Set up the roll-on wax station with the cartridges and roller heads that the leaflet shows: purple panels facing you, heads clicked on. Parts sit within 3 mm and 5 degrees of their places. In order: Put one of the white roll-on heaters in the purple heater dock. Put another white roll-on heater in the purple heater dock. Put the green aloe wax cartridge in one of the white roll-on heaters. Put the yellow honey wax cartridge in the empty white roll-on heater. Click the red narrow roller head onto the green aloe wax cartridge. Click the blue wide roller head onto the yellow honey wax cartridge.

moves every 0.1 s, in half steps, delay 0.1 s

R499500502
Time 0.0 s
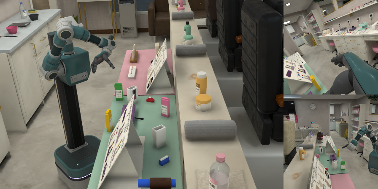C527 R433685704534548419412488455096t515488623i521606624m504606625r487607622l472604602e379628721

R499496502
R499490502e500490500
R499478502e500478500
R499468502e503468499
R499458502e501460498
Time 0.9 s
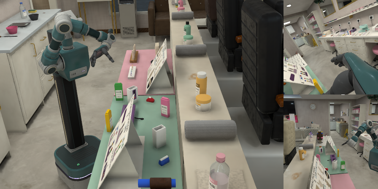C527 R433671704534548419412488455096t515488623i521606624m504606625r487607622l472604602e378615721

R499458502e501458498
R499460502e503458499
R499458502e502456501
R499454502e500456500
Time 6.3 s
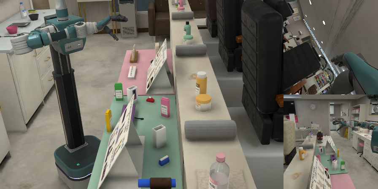C527 R464626692585551493549423541096t515488623i521606624m504606625r488607622l472604602e335628657

R453584395552552534500e453538500
R449584412546546533500e456534502
R447580434539540529500
R448572448534534527500
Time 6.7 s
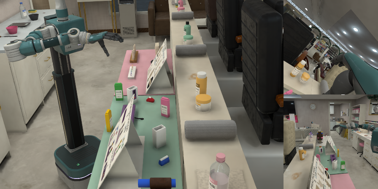C527 R453646667565575489574434485096t515488623i521606624m504606625r488607622l472604602e323637657

R451562463528528524500e470514505
R459550474523522521500e478512504
R470538484517514515500e485514503
R480524492511510510500
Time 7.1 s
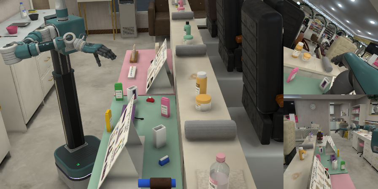C527 R443658660551586494577451459096t515488623i521606624m504606625r488607622l472604602e318640658

R490510497
R496500503501502503500
hold
hold
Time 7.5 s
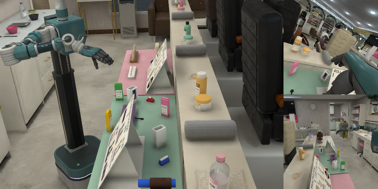C527 R441660658548588495578456455096t515488623i521606624m504606625r488607622l472604602e318640658

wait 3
R502498505
hold
R501498507
hold
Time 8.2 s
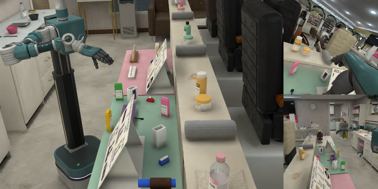C527 R441660659548588495578456455096t515488623i521606624m504606625r488607622l472604602e318640658

hold
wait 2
Ri501500500r500492501l500499501
Ri502500500m501500500r500462496l502480507
Ri502500500m502500500r502438471l505448498
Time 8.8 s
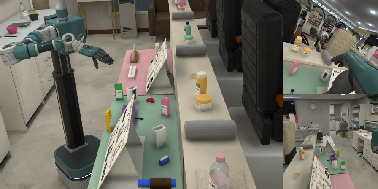C527 R441660659548588495578456455096t515488623i522605624m504606625r487591623l472598605e318640658

Rr502448450l507438471
Rr503476452l505461452
Rl501488463
Rl500501484
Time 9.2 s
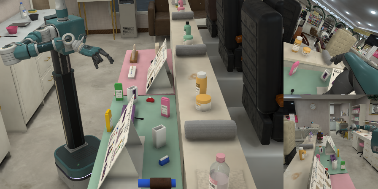C527 R441660659548588495578456455096t515488623i523606624m506606625r490540568l478538564e318640658

Rl501500498
Rl501500498 B500500502
B500499508
B500497518
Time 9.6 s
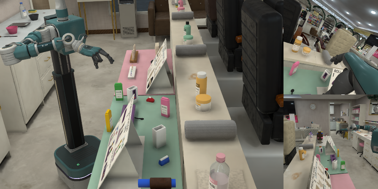C527 R441660659548588495578456456096t515488623i523606624m506606625r490540567l479538561e318640658

Rl500501499 B499495529
B499493539
B499492548
B499491556
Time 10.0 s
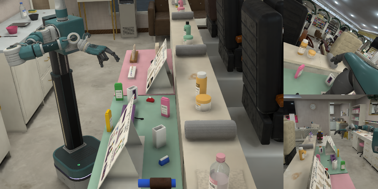C527 R449660666548588500581456462096t515488623i523606624m506606625r490540566l479539559e325640654

B499490564
B499489571
B499488576
B499487580
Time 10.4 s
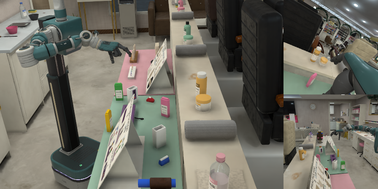C527 R467660684547588510587456480096t515488623i523606624m506606625r490540566l479539559e350640647

B499486584
B499486587
B498486588
B498486587
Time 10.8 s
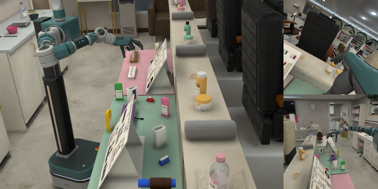C527 R482660709543588521590456502096t515488623i523606624m506606625r490540566l479539559e378640645

B499486585
R498498504 B499487583
B499487580
B499488575
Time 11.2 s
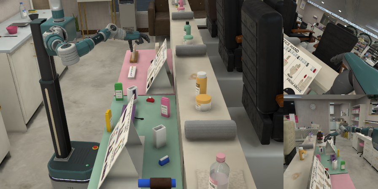C527 R491660737537588530587456523096t515488623i523606624m506606625r490540566l479539559e404640650

B499489568
B499490561
B499491554
B499493546
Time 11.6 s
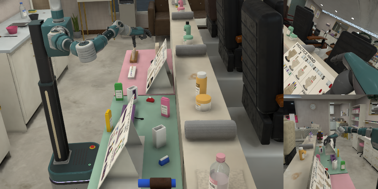C527 R493660757532588536582456536096t515488623i523606624m506606625r490540566l479539559e419640655

B499495536
B499496526
B500497516
hold
